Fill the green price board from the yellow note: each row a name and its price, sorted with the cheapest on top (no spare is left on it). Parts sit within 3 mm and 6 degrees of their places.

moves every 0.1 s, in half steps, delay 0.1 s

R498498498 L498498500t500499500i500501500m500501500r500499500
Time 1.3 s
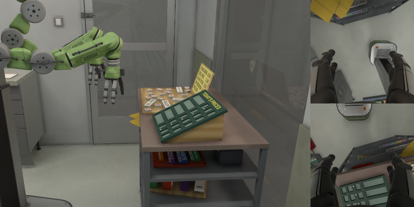C519 R450604585500600500518500598126t518426647i518574647m482574647r482426647e380557555 L415604665500600500482500402126t518574647i518426647m482426647r482574647e351569633

R494498489500502500500 L492500509500508500500t500494500i500506500m500506500r500494500
R491500476500506500500 L485504523500522500500t500488500i500512500m500512500r500488500
R484500450500512500500 L478510538500540500500t500489500i500512500m500511500r500488500e501508504
R479498424500518500500 L476512546500556500500t500491500i500511500m500511500r500489500e503512507
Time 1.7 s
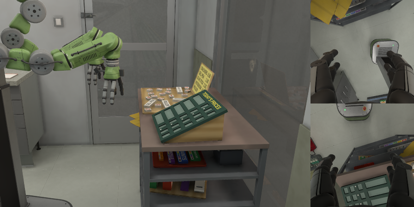C519 R449604582500600500521500598126t518426647i518574647m482574647r482426647e379558554 L414605668500600500472500404113t518565647i518435647m482435647r482565647e350569633

R472498407500522500500e483512474 L475512550500566498500t500494500i500511500m500511500r500489500e503500507
R471498402500524500500 L473510554500570498500t500495500i500511500m500511500r500489500
R469500400500524500500 L472512556502572500500t500495500i500511500m500511500r500489500
R469500400500524500500 L470514555502574500500t500493500i500511500m500511500r500489500
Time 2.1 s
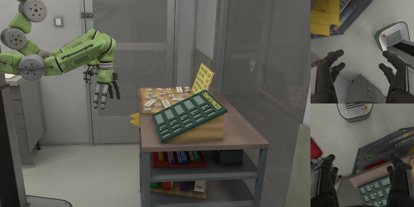C519 R444604563500600500536500593126t518426647i518574647m482574647r482426647e373561546 L409608679500600499432500427091t518556647i518449647m482448647r482551647e351569634

R471498400500524500500 L470512555502574500500t500492500i500511500m500511500r500489500
R471500400498524502500 L469512553502574500500t500491500i500512500m500512500r500488500
R472500398498524502500 L467512552502574498500t500491500i500512500m500512500r500488500
R471498400500524502500 L465512552500574498500t500491500i500512500m500512500r500488500
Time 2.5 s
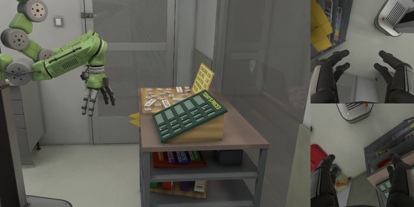C519 R438604543500600500551500586126t518426647i518574647m482574647r482426647e365564537 L403610690500600500404500471068t518546647i518462647m482462647r482538647e351567636

R471498400500524500500 L463512552500574500500t500492500i500511500m500511500r500489500
R471500400498524500500 L461510549502572500500t500489500i500506500m500506500r500494500
R473500401498522502500 L458510545502570500500t500488500i500504500m500504500r500496500
R473500405498522502500 L457510540502566500500t500498499i500503499m500503499r500497499
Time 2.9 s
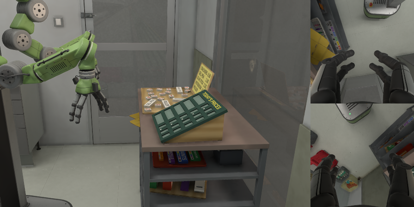C519 R433604523501600500565499576126t518426647i518574647m482574647r482426647e360565531 L396613701500600499402500522044t518534647i518473647m482473647r482527647e352565639

R476500419500520500500 L461508533502556500500t500491498i500515496m500516496r500485496
R481500441500514500500 L464506525502542500500t500496500i500501500m500501500r500499500
R490498467498508500500 L474502517500524500500t500492499i500508498m500509498r500492498
R495498487 L486500507t500499501i500493502m500493502r500507502
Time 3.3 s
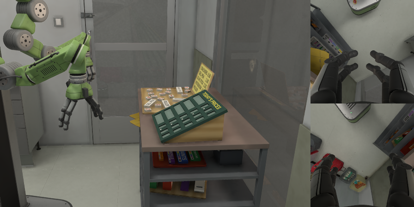C519 R429604508500600501573499568126t518426647i518574647m482574647r482426647e358566526 L388615707500600500416500555029t518526646i518481645m482481646r482519645e352564641

Lm500494501
L498500500502500500500
hold
Li500499500r500501500
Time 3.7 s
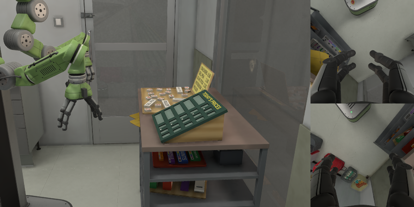C519 R429604507500600500574500567126t518426647i518574647m482574647r482426647e358566526 L387615708500600500418500557033t518525647i518476647m482476646r482524647e351564641

hold
hold
R496498499 L496498497
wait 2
L498498500
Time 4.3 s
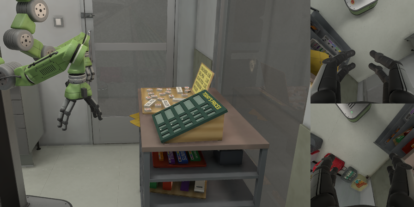C519 R428604507500600500574500567126t518426647i518574647m482574647r482426647e358566526 L387615708500600500417500556034t518525647i518475647m482475647r482525647e351564641

R498494500 L498492500
R498480500e496460501 L498480500e500480502
R498464500e496442501 L498464500e502464502
R498448500e498438500 L498450500e500448500
R496446499e502446500 L496446499e500446500
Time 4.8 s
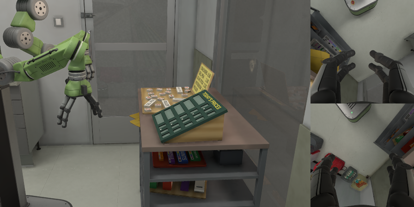C519 R429600507500600500574500567126t518426647i518574647m482574647r482426647e357559526 L387611708500600500417500556034t518525647i518475647m482475647r482525647e351560641

R498446500e502448498 L496446499e500448500
R498456500e502456498 L498456500e500456500
R498472500e502472498 L498472500e500472500
hold
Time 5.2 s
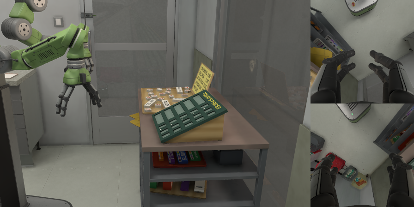C519 R428589507500600500574500567126t518426647i518574647m482574647r482426647e357549526 L387601708500600500417500556034t518525647i518475647m482475647r482525647e351550641

hold
L498498500
hold
hold
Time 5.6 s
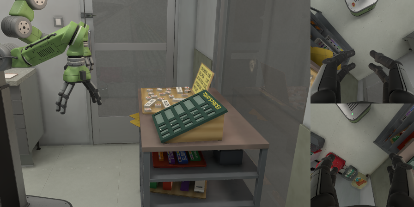C519 R428588507500600500574500567126t518426647i518574647m482574647r482426647e357548526 L387600708500600500417500556034t518525647i518475647m482475647r482525647e351549641

B501501497
B504506488
B509514475
B515523460
B521529447
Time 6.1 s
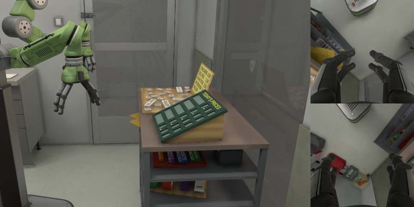C519 R427588505501600500576500565126t518426647i518574647m482574647r482426647e357548527 L392599707500600500419500559034t518525647i518475647m482475647r482525647e355548642

R507500507500500502500 B525535436
B528539428
B530541423
B531541421
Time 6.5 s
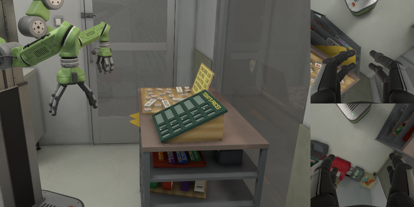C519 R425588499500600500586500551126t518426647i518574647m482574647r482426647e359547532 L425599704500600500431500572034t518525647i518475647m482475647r482525647e376548646

B530541422
B529539426
B526535433
B522530443
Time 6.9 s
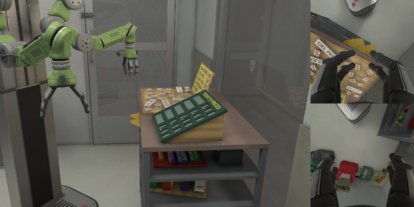C519 R419588491500600500595500531126t518426647i518574647m482574647r482426647e361547538 L464600691500600500448500586034t518525647i518475647m482475647r482525647e404548645

B517524455
B512517468
B506509483
hold
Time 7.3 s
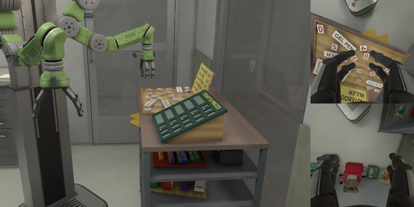C519 R415588487500600500598500518126t518426647i518574647m482574647r482426647e364547541 L487600679500600500460500592034t518525647i518475647m482475647r482525647e420548641

hold
hold
hold
hold
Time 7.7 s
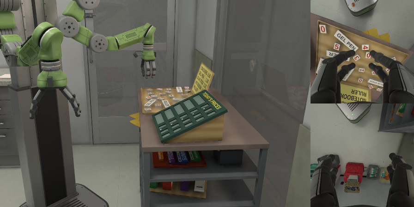C519 R413588487500600500599500516126t518426647i518574647m482574647r482426647e364547541 L487599678500600500461500592034t518525647i518475647m482475647r482525647e421548641

hold
E510504
E533513
E560524
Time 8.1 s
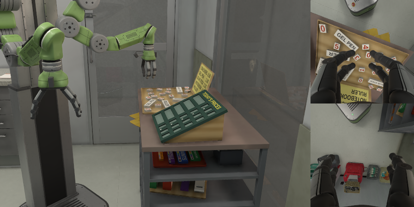C519 R414588487500600500599500517126t518426647i518574647m482574647r482426647e364547541 L488600678500600500461500592034t518525647i518475647m482475647r482525647e421548641

E576531
E569528
hold
hold
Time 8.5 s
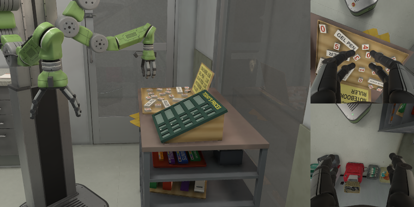C519 R414588487500600500599500517126t518426647i518574647m482574647r482426647e364547541 L488599678500600500461500592034t518525647i518475647m482475647r482525647e421548641

hold
hold
hold
hold
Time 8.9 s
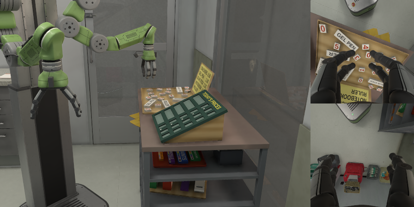C519 R414588487500600500599500517126t518426647i518574647m482574647r482426647e364547541 L488599678500600500461500592034t518525647i518475647m482475647r482525647e421548641

hold
L499518522
L499538544
L498556564
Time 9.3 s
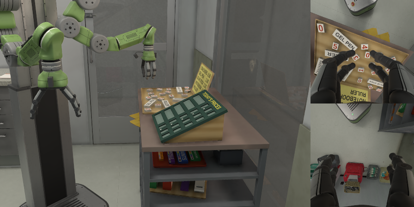C519 R414588487500600500599500517126t518426647i518574647m482574647r482426647e364547541 L488602680500600500461500592034t518525647i518475647m482475647r482525647e422549641

L498564576
L499570582
L499570582
L498568570
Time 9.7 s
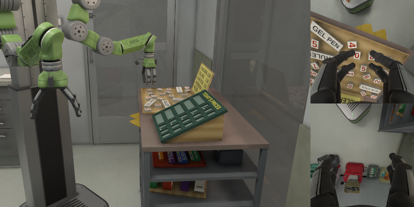C519 R414588487500600500599500517126t518426647i518574647m482574647r482426647e364547541 L488615696500600499461501592034t518525647i518475647m482475647r482525647e427553647

L498564552
L497554530
L496542512
L496524502
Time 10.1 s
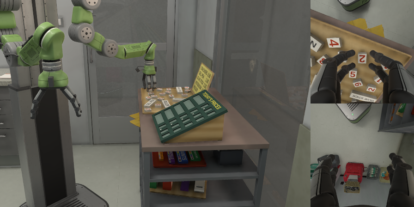C519 R414588487500600500599500517126t518426647i518574647m482574647r482426647e364547541 L488628705500600499461500592034t518525647i518475647m482475647r482525647e432557654

hold
hold
hold
L498500500
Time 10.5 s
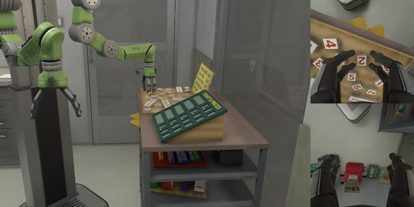C519 R414588487500600500599500517126t518426647i518574647m482574647r482426647e364547541 L488630705500600500461500592034t518525647i518475647m482475647r482525647e432558654

hold
L498510500
L498526498
L496532498500500502500t500494500i500506500m500505500r500495500
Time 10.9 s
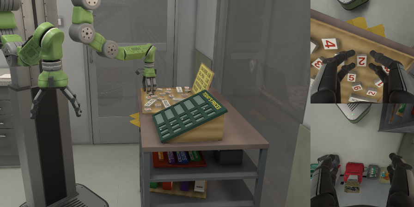C519 R414588487500600500599500517126t518426647i518574647m482574647r482426647e364547541 L488632705500600500461500592034t518525647i518475647m482475647r482525647e432558654

L498518500
Lm500505500r500495500
L498500500t500493498i500510497m500510497r500489497
L498494500t500500499i500501500m500502500r500498500
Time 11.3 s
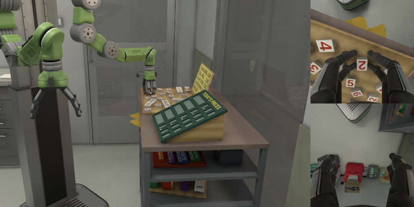C519 R414588487500600500599500517126t518426647i518574647m482574647r482426647e364547541 L488635705499600500461500592022t518519647i518481647m482479647r482521647e432559654

L498484500t500501500
L498468500t500503501i500496501
L496456498m500502500
L496458500r500498499
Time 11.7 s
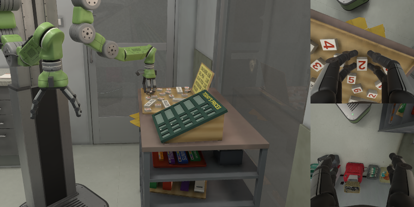C519 R414588487500600500599500517126t518426647i518574647m482574647r482426647e364547541 L488631705499600500461500592021t518519646i518481647m482479647r482520647e432558654

L498476500m500503499
hold
hold
Lm500503499
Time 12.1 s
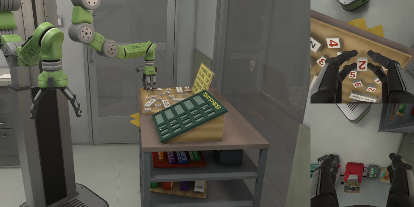C519 R414588487500600500599500517126t518426647i518574647m482574647r482426647e364547541 L488627705499600500461499592022t518519647i518481647m482480647r482521647e432557653

L502496486500500498500r500497499
L511492462500502498500
L520488433500504496500
L525486413502504494500m500503499e477502461
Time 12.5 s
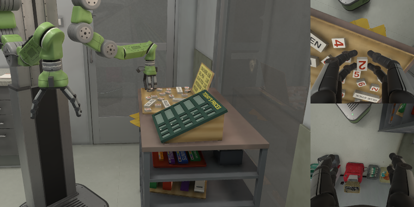C519 R414588487500600500599500517126t518426647i518574647m482574647r482426647e364547541 L490626700500600500462500593022t518519647i518481647m482480647r482520647e431557652

L529484399502506490500r500496499e473502457
L531482395502506490500m500504499e471504459
L533482393500506490500e473506465
L533482393500506490500e477504471
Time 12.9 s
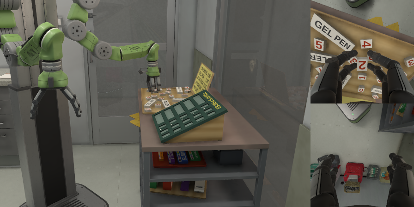C519 R414588486500600500599500517126t518426647i518574647m482574647r482426647e364547541 L497623679506600502466500594022t518519647i518481647m482480647r482520647e426558643

L533482395500506490500e481504477
L533482395500506490500e485504480
L533482395500508490500r500495499e492504484
L535480393500508490500e498502486
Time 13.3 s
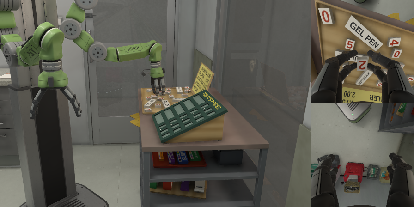C519 R414588487500600500599500517126t518426647i518574647m482574647r482426647e364547541 L504620658513599503470501595022t518519647i518481647m482480647r482520647e422559638

L535480393500506490500e504500488
L533482393500506490500e508500488
L533482395502506490500m500505499e514498488
L533482395502506490500r500495498
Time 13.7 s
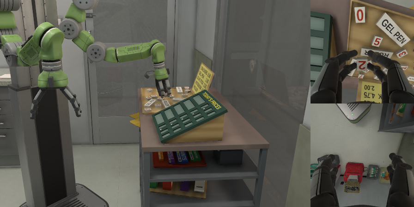C519 R414588487500600500599500517126t518426647i518574647m482574647r482426647e364547541 L511616635519598503474502597022t518519647i518481647m482480647r482520647e422559635

L535480395502506490500
L533482395502508490500
L535480395502508490500
L533480395500506490500
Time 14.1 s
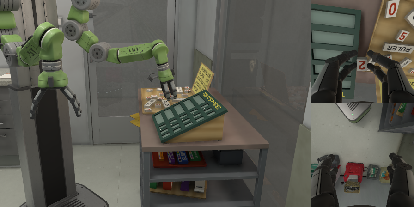C519 R414588487500600500599500517126t518426647i518574647m482574647r482426647e364547541 L519612614526596505479501598022t518519647i518481647m482480647r482520646e427559631

L533480393500506490500
L533484395502506490500m500506499r500495499
L535484395502508490500
L535486397502508490500
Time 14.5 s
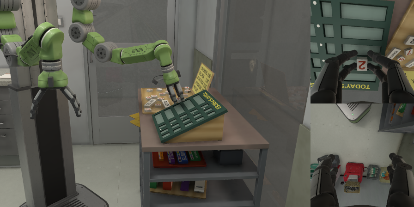C519 R414588487500600500599500517126t518426647i518574647m482574647r482426647e364547541 L526609592532594505483500599022t518519647i518481647m482480647r482520647e436557624

L535490403502506490500m500506498
L533496415502504492500
L528508439
L525520467r500494498
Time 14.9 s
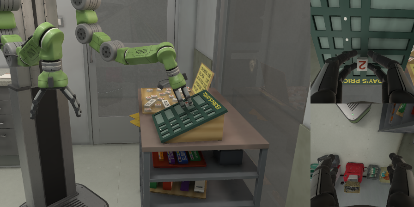C519 R414588486500600500599500517126t518426647i518574647m482574647r482426647e364547541 L534608572538592506486499599022t518519647i518481647m482481647r482520647e445554613

L516524490498502498500
hold
hold
Lr500493498
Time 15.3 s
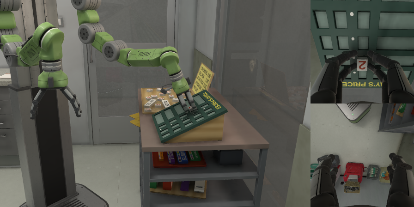C519 R414588487500600500599500517126t518426647i518574647m482574647r482426647e364547541 L537612569539592505487500599022t518519647i518481647m482481647r482520647e449553610

L498498502
Lm500506497
L500500502
L504506504
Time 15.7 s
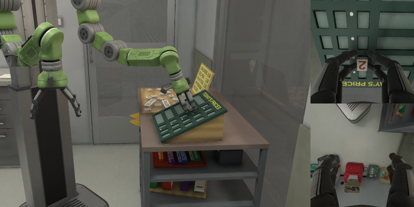C519 R414588487500600500599500517126t518426647i518574647m482574647r482426647e364547541 L537612570539592505487500599022t518519647i518481647m482481646r482520647e449554610

L508514504498500498500
L508514504
L502510502
Lm500506499
